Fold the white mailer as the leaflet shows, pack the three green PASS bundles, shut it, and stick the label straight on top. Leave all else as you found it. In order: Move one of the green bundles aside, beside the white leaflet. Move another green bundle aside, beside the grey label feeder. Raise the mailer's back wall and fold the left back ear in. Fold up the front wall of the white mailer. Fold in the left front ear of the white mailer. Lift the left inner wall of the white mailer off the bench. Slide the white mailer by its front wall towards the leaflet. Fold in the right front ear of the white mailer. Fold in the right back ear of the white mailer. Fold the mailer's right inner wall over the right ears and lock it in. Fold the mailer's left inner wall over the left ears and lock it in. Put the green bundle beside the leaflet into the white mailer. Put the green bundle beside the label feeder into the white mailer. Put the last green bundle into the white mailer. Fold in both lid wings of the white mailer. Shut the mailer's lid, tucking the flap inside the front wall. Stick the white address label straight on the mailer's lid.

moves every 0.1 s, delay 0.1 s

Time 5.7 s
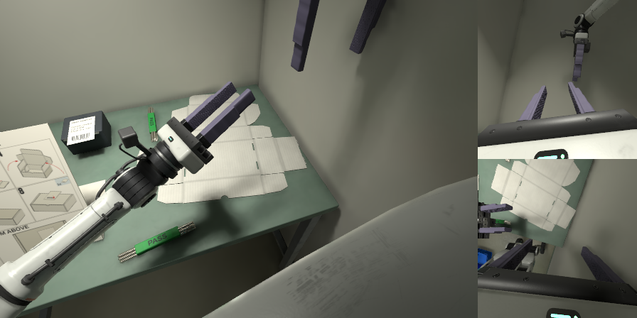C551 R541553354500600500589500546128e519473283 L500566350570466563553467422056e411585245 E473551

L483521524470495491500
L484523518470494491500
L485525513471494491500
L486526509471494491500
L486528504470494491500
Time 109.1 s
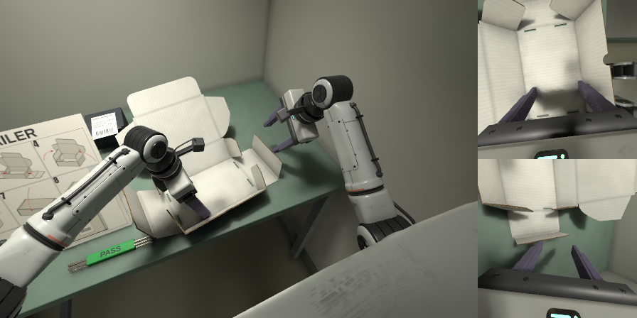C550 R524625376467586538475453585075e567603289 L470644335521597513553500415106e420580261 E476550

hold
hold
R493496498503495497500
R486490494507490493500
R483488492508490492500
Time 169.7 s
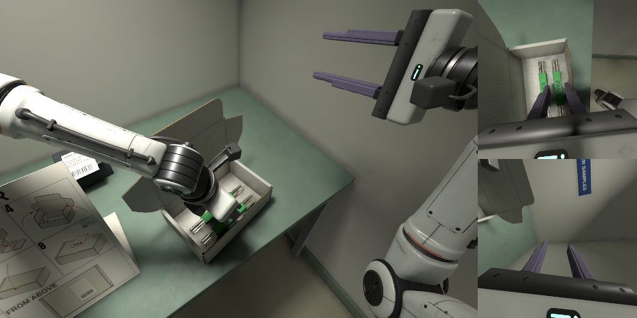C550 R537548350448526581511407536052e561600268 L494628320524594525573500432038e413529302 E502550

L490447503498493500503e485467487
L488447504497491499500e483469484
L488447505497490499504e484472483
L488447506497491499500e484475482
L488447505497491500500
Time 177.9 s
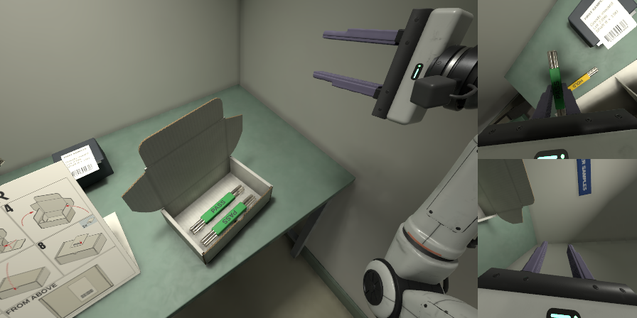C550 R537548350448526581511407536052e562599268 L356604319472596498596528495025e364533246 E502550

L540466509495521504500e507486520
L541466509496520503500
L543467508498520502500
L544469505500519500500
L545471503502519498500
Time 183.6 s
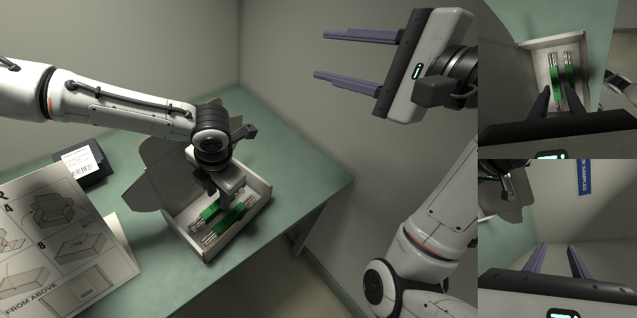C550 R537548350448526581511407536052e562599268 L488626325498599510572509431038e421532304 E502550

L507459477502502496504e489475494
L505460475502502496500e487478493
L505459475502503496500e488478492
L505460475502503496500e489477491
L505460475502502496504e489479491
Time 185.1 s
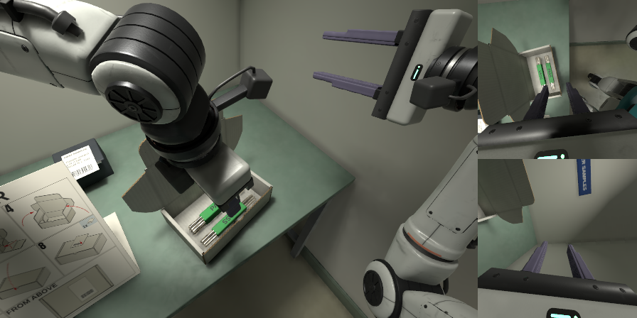C550 R537548350448526581511407536052e561600268 L494586301512598518567505426046e411508296 E502550

B500500519
B500500527
R499500500 B500500534
L499500500 B500500541
R499500500 B500500548
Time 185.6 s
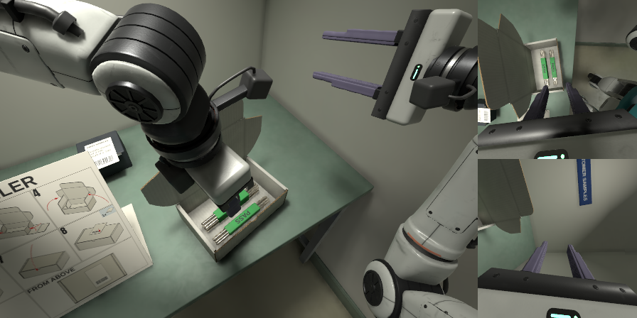C550 R537548350448526581511407536052e562600267 L493586301512598518567505426046e413509298 E502550

B500500554
B500500560
B500500565
R499500500 B500500569
B500500573
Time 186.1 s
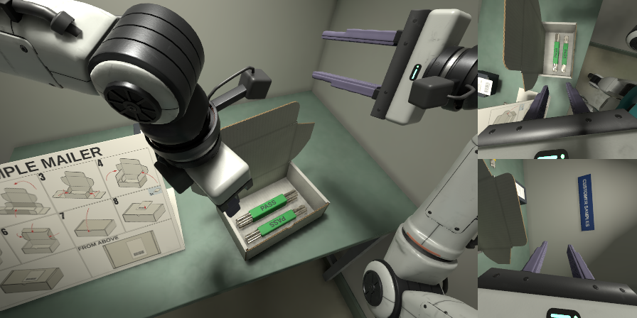C550 R537548351448526581511407536052e563600266 L493586301512598518567505426046e413509298 E502550

B500500576
B500500579
B500500580
L499500500 B500500581
B500500581
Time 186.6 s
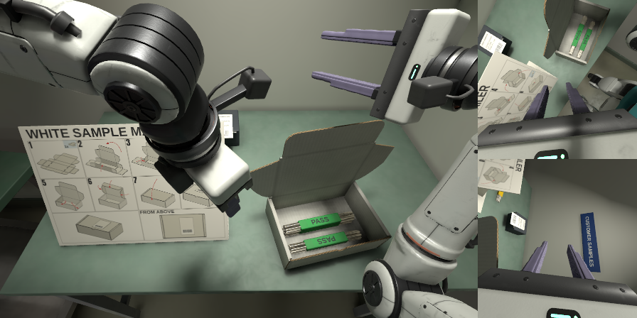C550 R536548351448526581511407536052e563600266 L493586301512598518567505426046e414509299 E502550

B500500581
B500500579
B500500577
B500500574
B500500571
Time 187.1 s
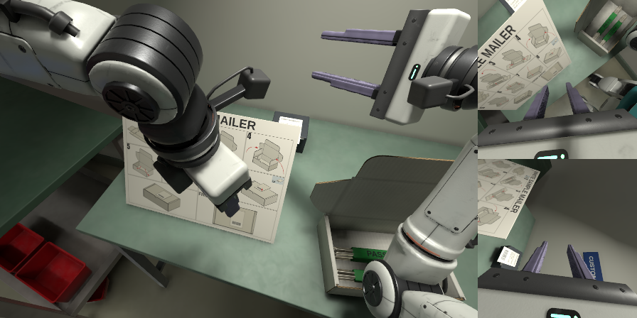C550 R536548351448526581511407536052e563600266 L493586301512598518567505426046e413509299 E502550

B500500566
B500500561
L501500500 B500500556
R501500500 B500500550
B500500543
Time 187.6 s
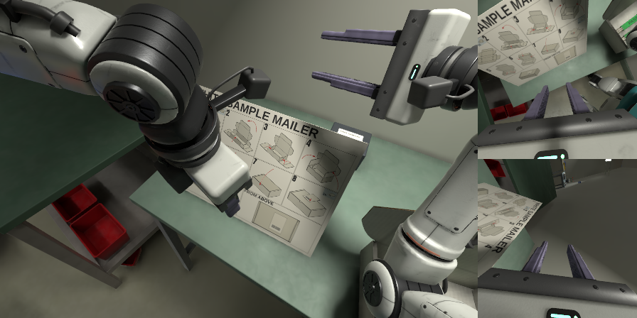C550 R536548351448526581511407536052e562600266 L493586301512598518567505426046e413509298 E502550

B500500536
B500500529
B500500522
R501500499 L501500500 B500500514
R502500499 B500500506
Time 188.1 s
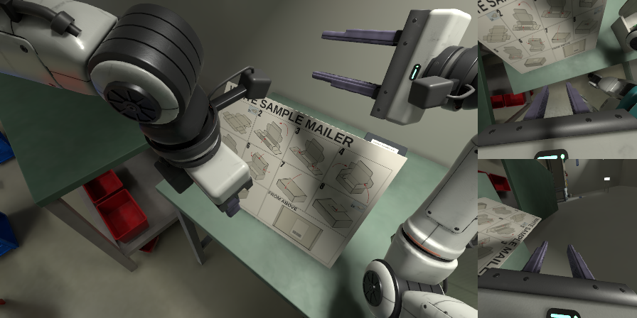C550 R537548351448526581511407536052e562600267 L493586301512598518567505426046e412509297 E502550

B494500501
B482500500
B468500500
B455500499
B446500499
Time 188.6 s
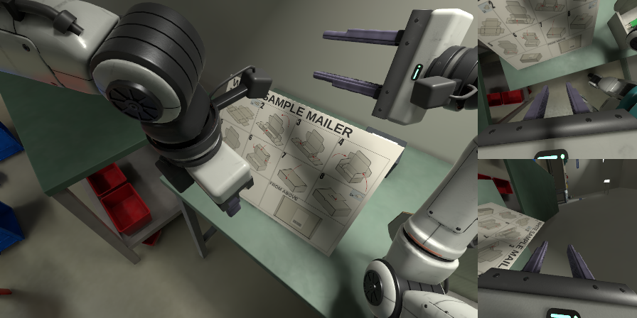C550 R537548350448526581511408536052e562600270 L494586301512598517567505426046e412509298 E502550

R500499499 B443500499
B443500499
B447500499
B456500499
B468500500
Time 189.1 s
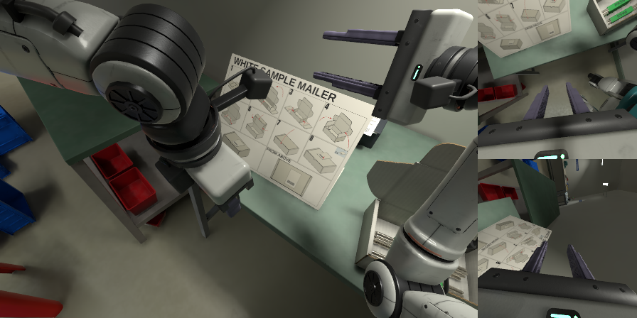C550 R537548351448526581511407536052e562600271 L493586301512598518567505426046e412509299 E502550

B481500500
B494500498
B501500489
B502500476
R501500500 L501500500 B501500463
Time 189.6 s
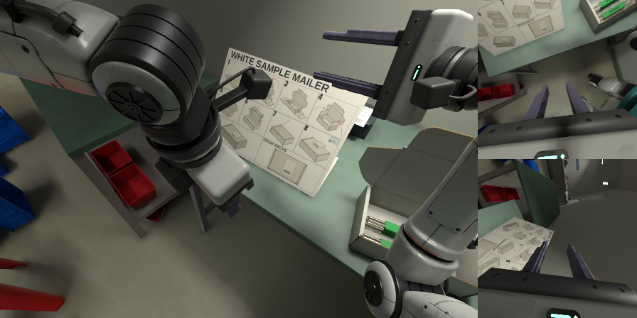C550 R537548350448526581511407536052e562600267 L494586301512598518567505426046e412509296 E502550

R502499498 B500500451
B499500441
L501500500 B499500433
R501500500 B499500429
B500500428
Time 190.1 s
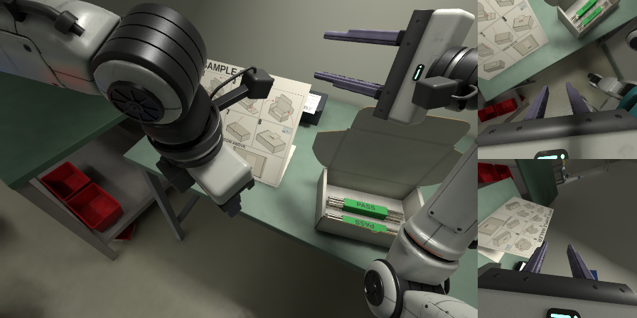C550 R537548350448526581511407536052e562600268 L494586301512598518567505426046e412509296 E502550

B500500429
B500500432
B500500439
B500500449
R499500500 B500500460
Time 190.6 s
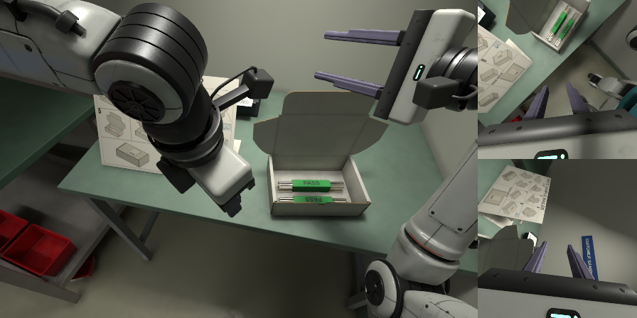C550 R538548350448526581511407536052e562600268 L494586301512598518567505426046e412509296 E502550

R498500500 B500500472
L499500500 B500500486
R498500501
hold
hold
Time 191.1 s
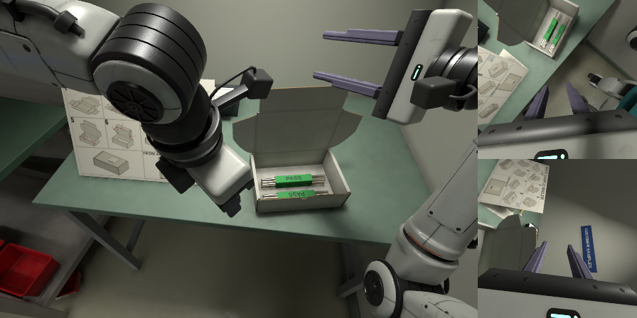C550 R537548351448526581511407536052e562600268 L494586301512598518567505426046e412509296 E502550

L500500500
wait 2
R520506496491498503497 L501502516502502497500
R540511492482496506496e543485514 L503503532504504493500
R547512491479496507500e563482508 L504504538504505492500
R547513491478496507500e566480499 L504504538504505492500
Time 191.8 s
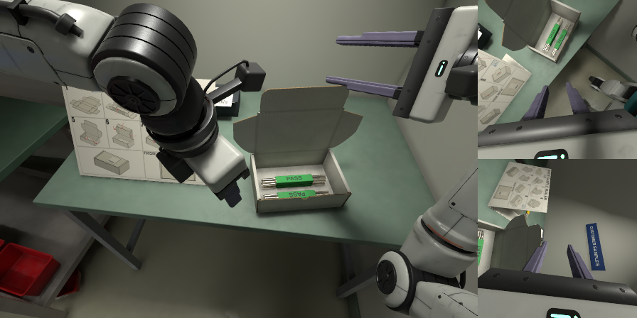C550 R548551348443536574514416552052e578595271 L494587310520596521564503423046e406513295 E502550

R543515493478497506500e561478493 L503503538505505492500
R539517498479498505500e555477489 L503503538505505492500
R533523504479500504500e546476490 L503503538505505492500
R528528510478501504500e536475493 L503503537505505492500
R521533516478502502500e529473498 L503503537505505492500
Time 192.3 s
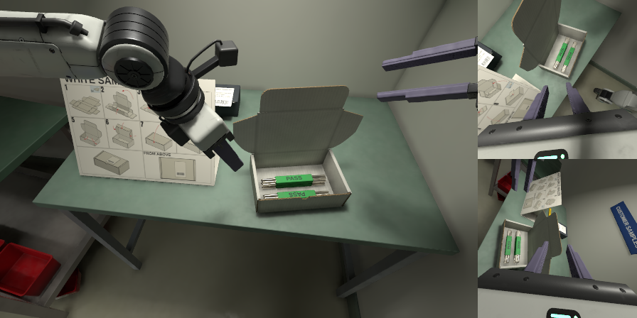C550 R569562347436556552520446582048e605581267 L496589331536590525556501417046e399522294 E502550

R517537521479504501500e518474506 L503503537505505491500
R515541525478505500500 L503503537505505491500
R512542528478505499500 L503503536505505492500
R509539527480504499500 L503503534504504493500
R507536524482504499500 L503502531504504493500
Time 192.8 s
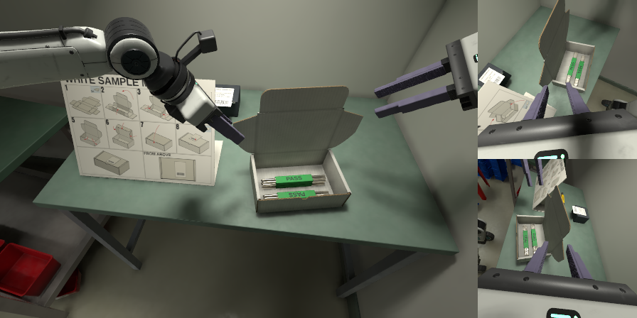C550 R578581359437571531526482595048e608571274 L498591349550582528549500413046e398530294 E502550

R505527517487503498500 L502501522503503495500
R501512508 L500500510502501498500
R499502502
hold
L500500500
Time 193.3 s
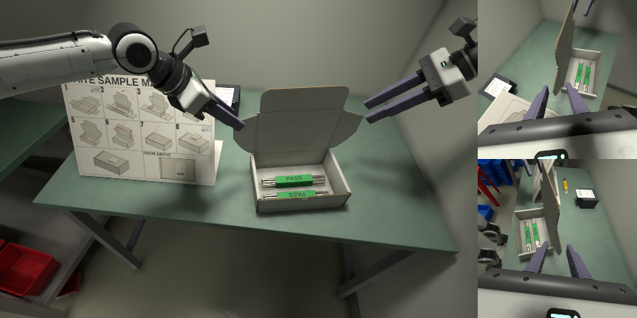C550 R580592366438576519529500596048e603562284 L498592359557577529545500411046e399535295 E502550

hold
hold
R499500501
hold
hold
